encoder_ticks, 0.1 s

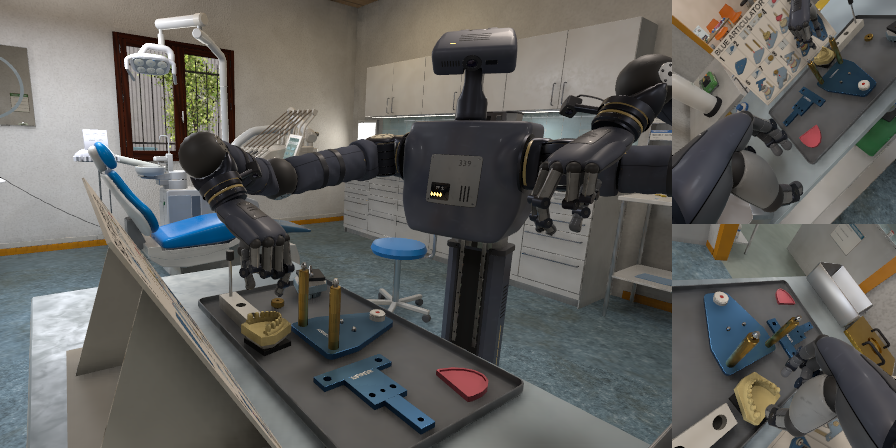R joints 78 17 -60 52 100 -91 -69, 622 -78 105, 0 0 -100, -22 98 0, 24, tips 15 20 124, 15 74 125, 6 44 74, -10 40 66, -22 39 60. L joints 95 87 -66 133 98 -75 19, 391 280 227, 0 0 -100, -86 50 0, 40, tips 15 -19 125, 24 -74 125, 6 -75 125, -9 -40 66, -22 -39 59. Torso joints 654. Camera 1031 389 330, -76 -61 -20, -63 77 3
2938,2247,1364,2645,3181,1013,1260,24,15,20,124,15,74,125,6,44,74,-10,40,66,-22,39,60,3130,3033,1294,3557,3168,1190,2264,40,15,-19,125,24,-74,125,6,-75,125,-9,-40,66,-22,-39,59,654

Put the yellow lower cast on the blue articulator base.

2938,2247,1364,2646,3181,1013,1261,40,15,5,126,18,89,127,5,52,99,-10,40,65,-21,39,60,3130,3033,1294,3557,3168,1190,2264,39,15,-19,125,24,-74,125,6,-74,126,-9,-40,66,-22,-39,59,654
